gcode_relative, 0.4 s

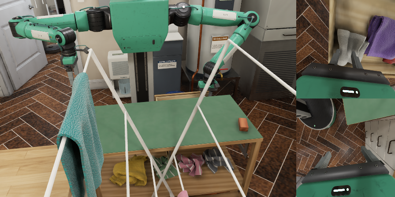R 392 -361 1008, 0 -1 -100, 100 -2 0, 100. L 281 370 734, 0 -8 -100, -1 -100 8, 38. Base. Camera 1498 -81 1531, -85 7 -53, 10 99 -4

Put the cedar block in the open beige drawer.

T2 G91 G1 X0.1 Y-0.7 Z8.9 A0.0 B0.0 C0.0 S40.2
